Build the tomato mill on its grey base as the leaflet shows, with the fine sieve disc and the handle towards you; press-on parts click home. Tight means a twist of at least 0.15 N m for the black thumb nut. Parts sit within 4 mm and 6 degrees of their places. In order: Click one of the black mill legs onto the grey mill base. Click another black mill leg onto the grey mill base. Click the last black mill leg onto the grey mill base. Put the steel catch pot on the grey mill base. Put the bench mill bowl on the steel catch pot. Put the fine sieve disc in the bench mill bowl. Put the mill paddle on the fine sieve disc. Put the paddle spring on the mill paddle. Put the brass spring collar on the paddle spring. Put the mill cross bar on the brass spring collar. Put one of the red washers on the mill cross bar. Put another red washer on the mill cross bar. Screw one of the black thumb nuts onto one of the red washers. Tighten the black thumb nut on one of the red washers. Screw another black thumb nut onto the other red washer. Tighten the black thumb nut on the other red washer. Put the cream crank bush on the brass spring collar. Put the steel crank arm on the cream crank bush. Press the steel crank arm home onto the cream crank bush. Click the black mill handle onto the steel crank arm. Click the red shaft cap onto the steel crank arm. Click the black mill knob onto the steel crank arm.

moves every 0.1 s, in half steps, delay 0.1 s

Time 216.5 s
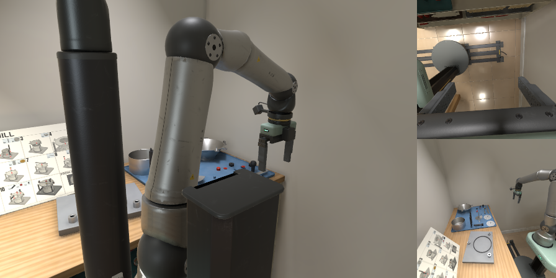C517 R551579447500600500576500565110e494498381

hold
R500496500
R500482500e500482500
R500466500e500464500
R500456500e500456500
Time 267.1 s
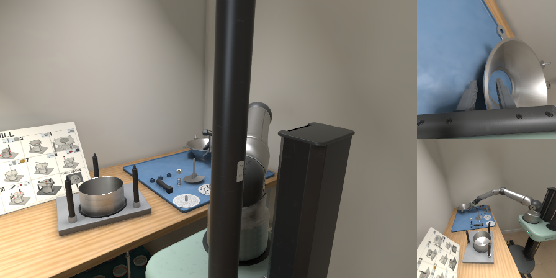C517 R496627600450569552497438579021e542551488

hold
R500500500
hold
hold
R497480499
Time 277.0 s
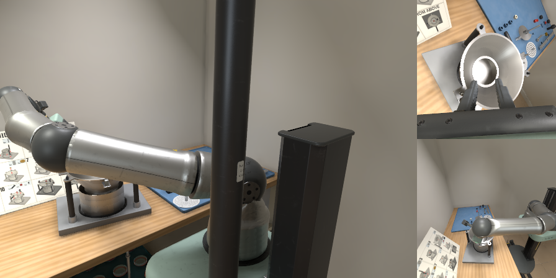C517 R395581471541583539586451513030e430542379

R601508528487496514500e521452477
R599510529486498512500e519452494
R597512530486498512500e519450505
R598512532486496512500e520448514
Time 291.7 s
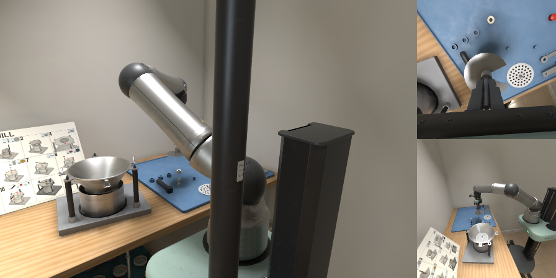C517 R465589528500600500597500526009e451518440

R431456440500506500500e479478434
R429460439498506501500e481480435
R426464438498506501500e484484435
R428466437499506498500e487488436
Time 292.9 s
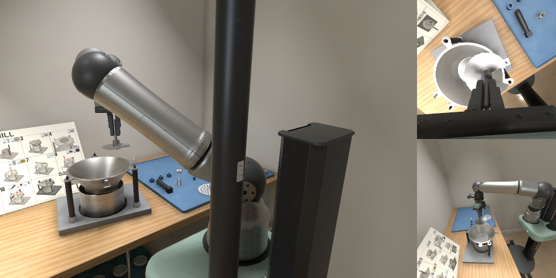C517 R415572485500600500599499513009e442514399

R447556454e481530467
R466576473498502501500e479534480
R487584489e480532489
R496568498
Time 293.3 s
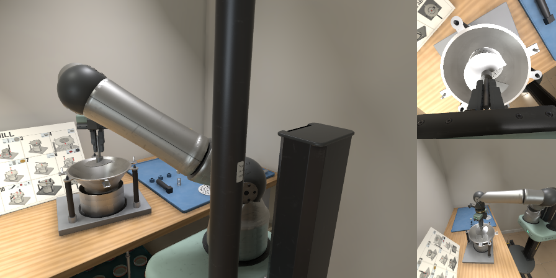C517 R407588479500600500599500510009e437521394

R499546498
R502522499
hold
R500498500
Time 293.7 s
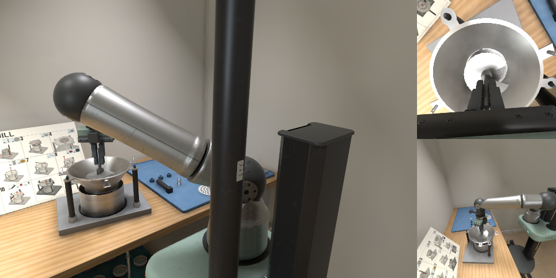C517 R407594478500600500599500511009e436523394

hold
hold
R500504500
R500508500
R502510499
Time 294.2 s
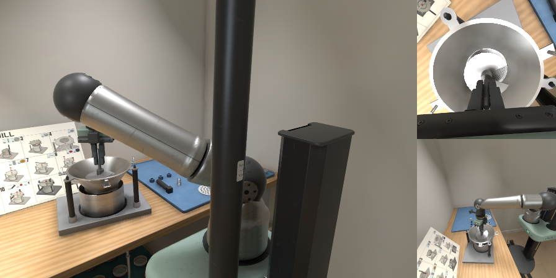C517 R407595479500600500599500511009e436523394

R502510499
R500510500
R500508500
R500508500
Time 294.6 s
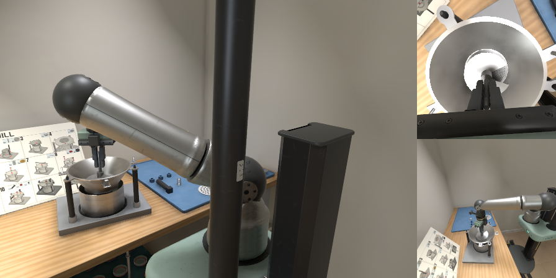C517 R407597478500600500599500511009e435524394

R499510498
R500510500
R500508500
R500508500
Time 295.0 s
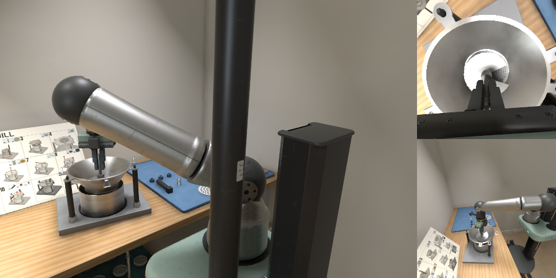C517 R407599478500600500599500511009e435525394

R500508500
R500508500
R500508500e495510496
hold
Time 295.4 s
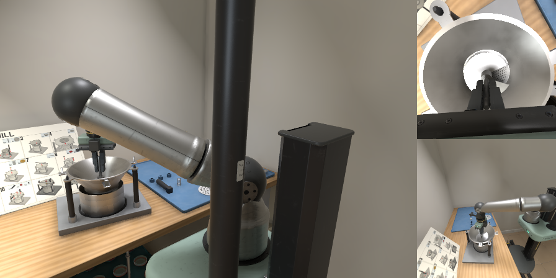C517 R407601478500600500599500510009e434526394

hold
hold
R500500500500500500515
hold
hold
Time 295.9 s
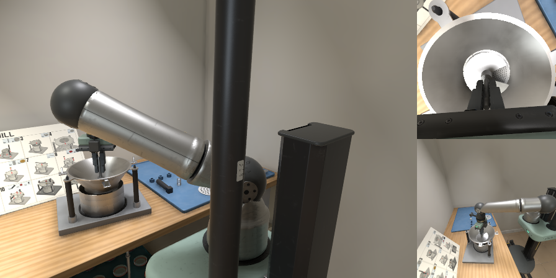C517 R407602478500600500599500510024e434527394

hold
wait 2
R500480500
R500454500
R503430501
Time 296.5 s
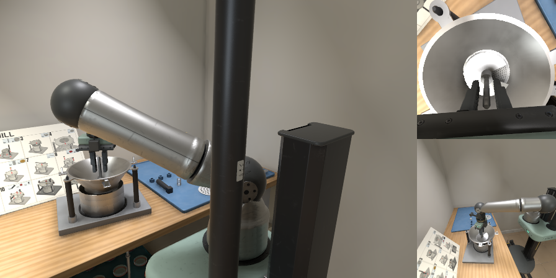C517 R407598478500600500599500511024e435524394

R507420505e519470501
R523428519e516474512
R540448535500500500512e514476524
R559474552e512482537
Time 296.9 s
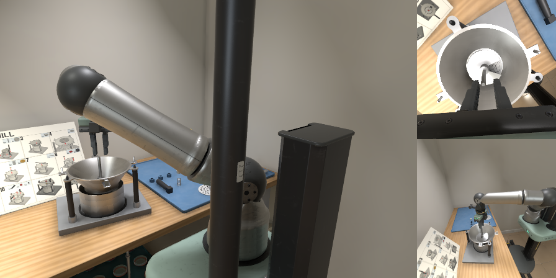C517 R411582481500600500599500511024e439518396

R572496563e510490545
R574512566e506496552
R575520563e505500553
R575526563e506504554
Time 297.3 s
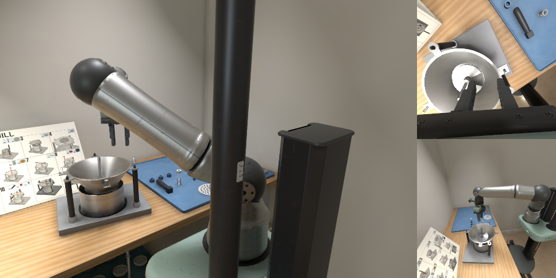C517 R427582495500600500599500510036e441516408

R573530564e506508559
R572534563e507510561
R571536561e509512561
R570540559e509516561
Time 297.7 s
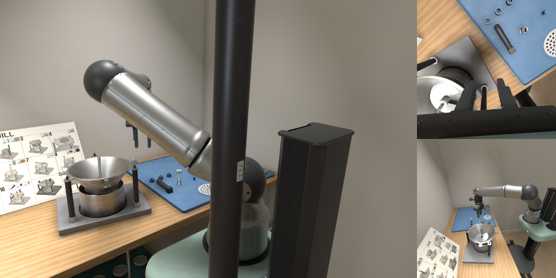C517 R443589509500600500599500511036e443518422

R568544558e510520563
R565550558e513524564
R563556554e513530564
R558564550e513534559
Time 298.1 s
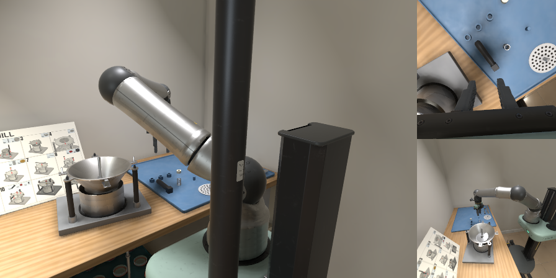C517 R458600522500600499599500510036e446524437

R552570544e512538558
R540576535e509540548
R527578524e506540538
R517562513e500534525
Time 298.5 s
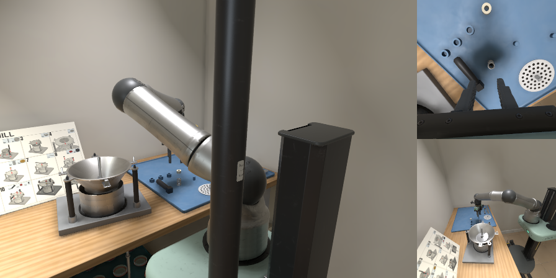C517 R469616531500600499599500511036e448533448

R508542507
R501522502
hold
hold
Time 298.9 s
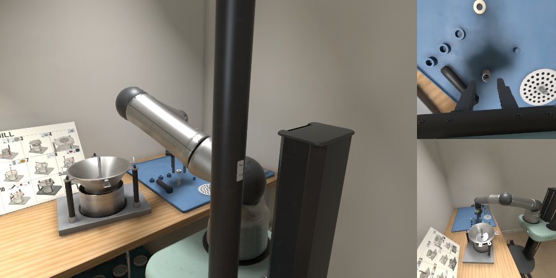C517 R470625532500600500599500511036e448536450

hold
R500504500
R500510500
R499528498
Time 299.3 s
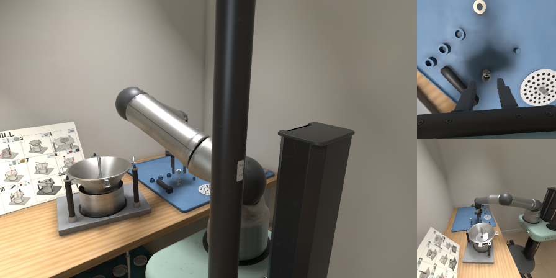C517 R470625532500600500599500510036e448537450

R499546498
R500548500
R500540500e496524505
R500528500e495522503
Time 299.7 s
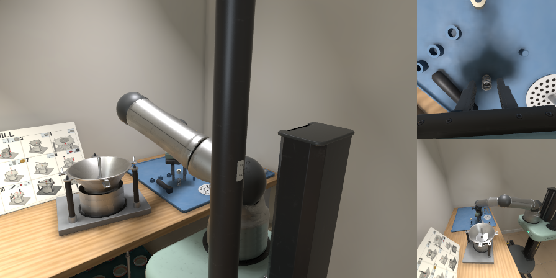C517 R470635532500600500599500510036e447542452

R500520500
hold
hold
R500500500500500500464
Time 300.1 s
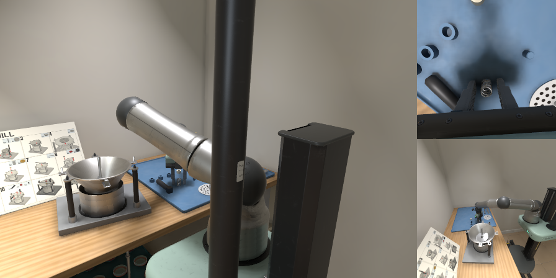C517 R470638532500600500599500510036e447543453

hold
hold
hold
hold
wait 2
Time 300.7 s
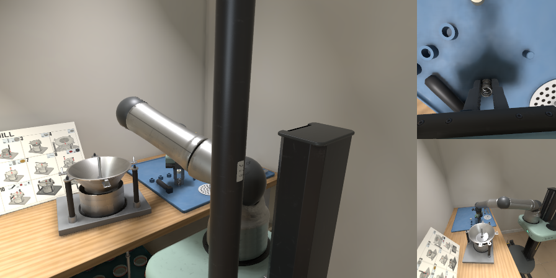C517 R470638532500600500599500510017e447543453

hold
R500478500
R500454500
R496430498
R492414493e500458475
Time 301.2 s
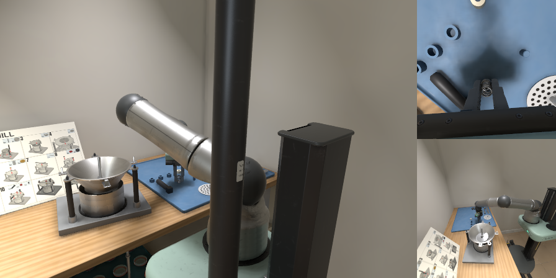C517 R470631532500600500599500510017e447538451

R481408483500502500500e494456462
R471412473e492452454
R459420464e491454448
R449426458e488460442
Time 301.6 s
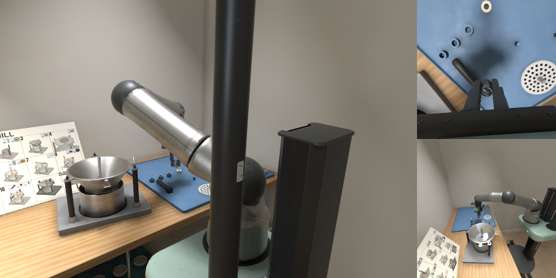C517 R465611528500600501600500510017e446527440

R443432452e488466438
R441438448500502500500e490468437
R438444448e490474437
R434448445e491478439
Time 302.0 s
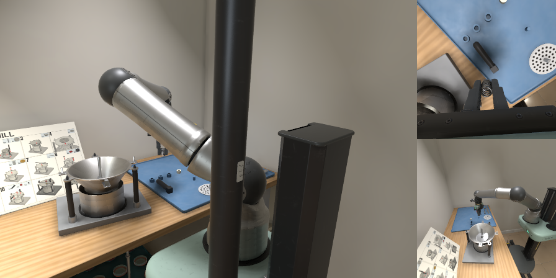C517 R452596516500600501600500509017e443520426

R433454443e491482439
R432456442498502501500e494484441
R431458443e495486443
R430460441500502500500e496490445
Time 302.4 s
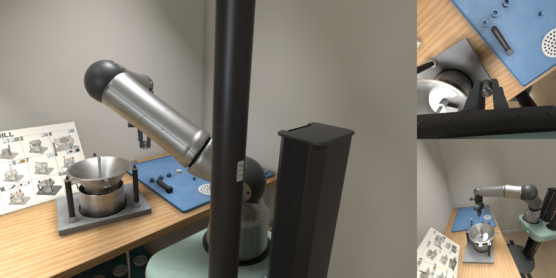C517 R437585504500600500600500508017e442516412

R429462439e497492446
R429466439e497496451
R428474437499502498500e497498454
R429486439e494504457
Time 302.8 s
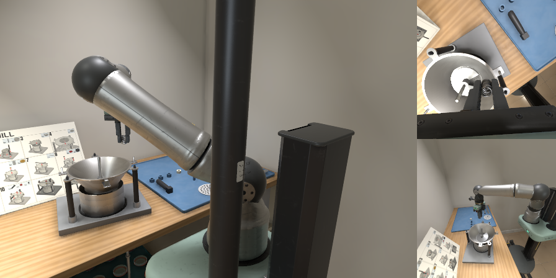C517 R421577490500600501600500507017e441515400

R435506447e491512464
R449526458e490518471
R469534474e490516483
R489534488499502503500e492512491
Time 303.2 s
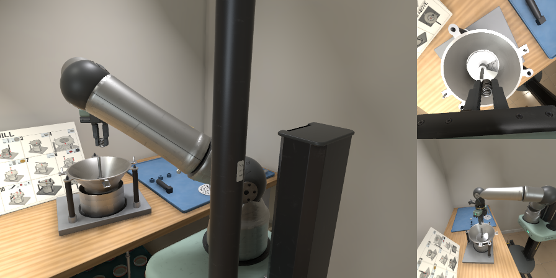C517 R408580479501600500600499506017e439519394

R498522497
R500506500500500500500
hold
hold
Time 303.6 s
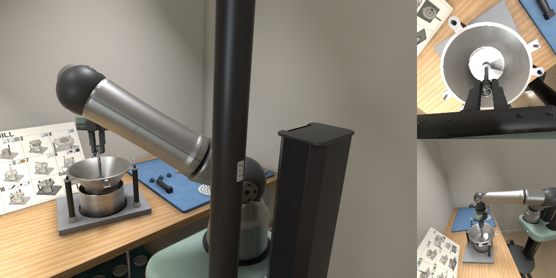C517 R407584478500600500600500505017e438519393

R501502502
R501506502
R500508500
R500510500
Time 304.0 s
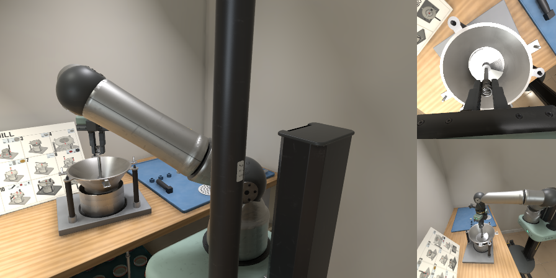C517 R407585478500600500600500505017e438520393

R500510500
R500510500
R499508498
R497508499
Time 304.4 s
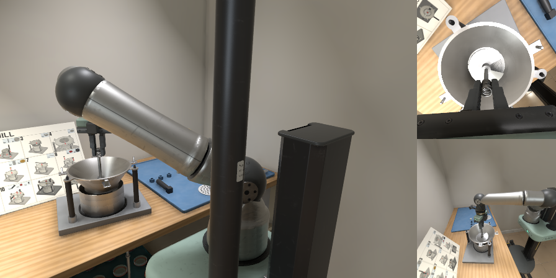C517 R407587478500600500600500505017e438520393

R498508501
R501506502
hold
hold
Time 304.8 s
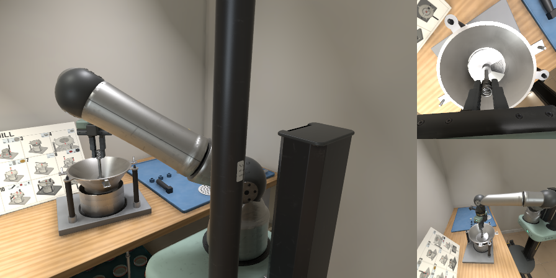C517 R407588478500600500600500505017e437521394

hold
R500516500
R500536500
R500548500e487524498
R499550498e486526496
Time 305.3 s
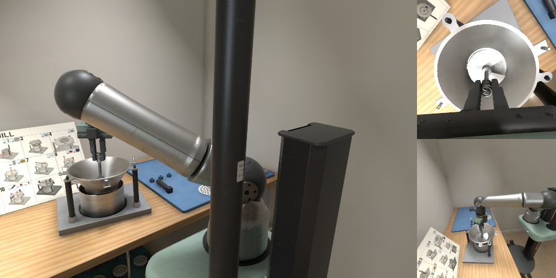C517 R407593478500600500600500505017e436524394

R500548496e490520494
R501540493
R502530495
R501520497
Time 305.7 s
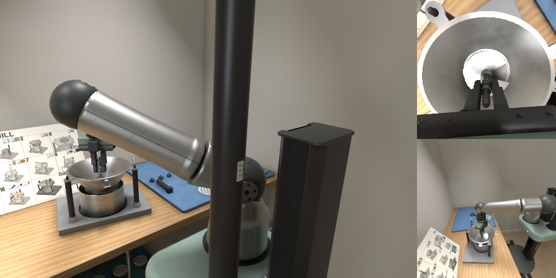C517 R407603477500600500600500505017e434527393

R500510500
hold
hold
R498504501
R499504503
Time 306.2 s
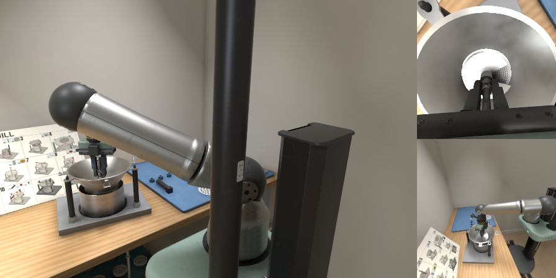C517 R407605477500600500600500505017e434528393

R498504505
R499504507
R499504507
R499504507
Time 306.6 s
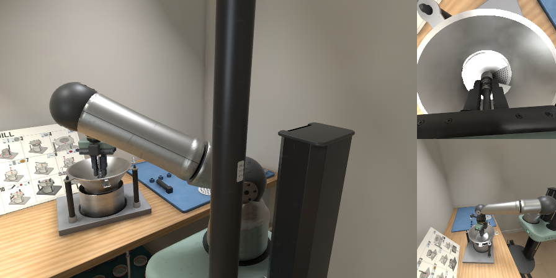C517 R407605478500600500600500505017e433528394

hold
hold
hold
R499500498
R500498496
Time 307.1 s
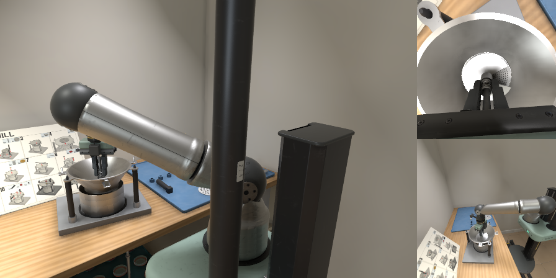C517 R407605479500600500600500505017e433528395

R500498496
R499500498500500500513
hold
hold
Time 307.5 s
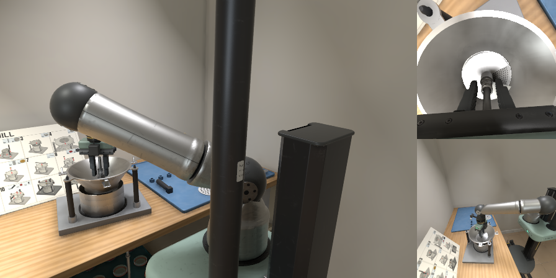C517 R407605479500600500600500505030e434528394

hold
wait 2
R502476499
R502452499e509482495
R503426501e514474497
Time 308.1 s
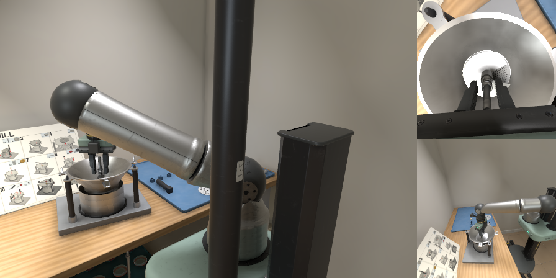C517 R407600478500600500600500505030e435526394

R505412504500498500500e519464501
R524412514500496500500e522460510
R547424526500494500514e524460518
R568452539500492500500e522466527
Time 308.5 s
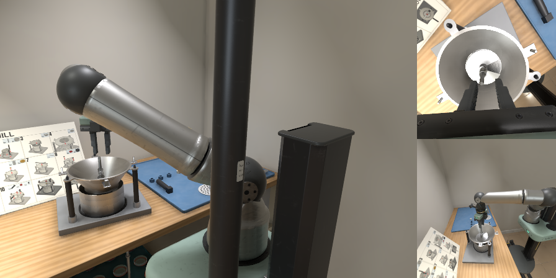C517 R413581482500600501600500508042e440517395

R582476548500488500500e519472533
R587496552499488498500e515478539
R587508552499488498500e515484542
R589518551500488500500e514488545
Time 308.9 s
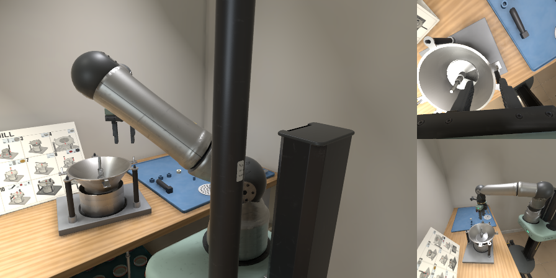C517 R432579493500600500598500517044e444512404

R589524551500488500500e513492548
R586528550500488500500e511496551
R583530549500488500500e512498553
R583532549502488499500e514500557
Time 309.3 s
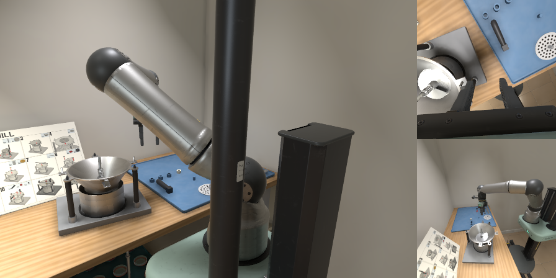C517 R451585504500600500596500527044e446511415

R586534550502488499500e517504559
R585534548500488500500e519506563
R585532548500490500500e521508566
R585532548500490500500e524510567
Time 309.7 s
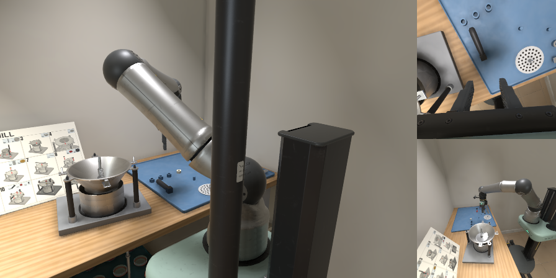C517 R470593515500600500594500535044e451512430

R583532549502488499500e528512569
R583532549502488499500e531514570
R585534548500488500500e535518570
R586534550500488500500e539522570
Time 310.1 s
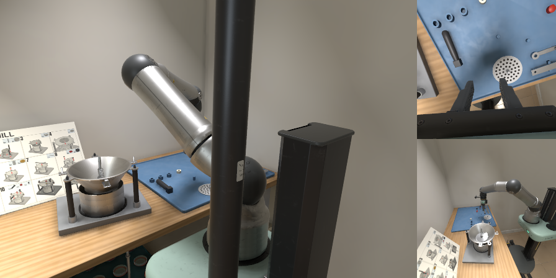C517 R489600526500600500590500544044e458515446

R586532550502488499500e541524569
R585532548502488499500e545524567
R585534548500490500500e549528566
R585534548501490502500e554532566
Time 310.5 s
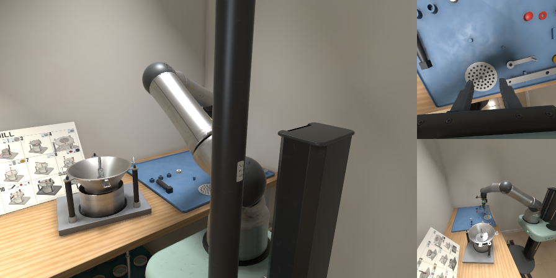C517 R509608537500600500585500552044e468521462

R585534548503488501500
R585532548502488499500
R583532549500488500500
R583534549500488500500e567546554
